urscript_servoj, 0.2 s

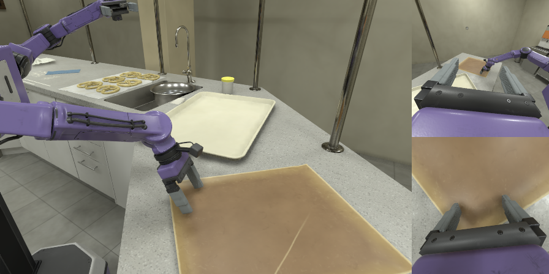R joints 102 41 57 76 63 66 50, 669 -326 18, 38 -19 -90, -44 -90 0, 94. L joints 155 76 49 100 10 -59 129, 506 244 472, 39 -92 -7, -92 -38 -12, 94. Torso joints 774. Camera 605 -846 465, 17 87 -46, 98 -20 -1
servoj([1.7809, 0.7090, 0.9875, 1.3248, 1.1019, 1.1447, 0.8706]) # right
rq_move(0) # right
servoj([2.7074, 1.3282, 0.8510, 1.7415, 0.1777, -1.0375, 2.2539]) # left
rq_move(0) # left
set_torso([0.774])

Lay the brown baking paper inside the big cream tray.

servoj([1.7715, 0.7054, 0.9877, 1.3177, 1.1036, 1.1375, 0.8728]) # right
servoj([2.7033, 1.3225, 0.8516, 1.7368, 0.1823, -1.0372, 2.2505]) # left
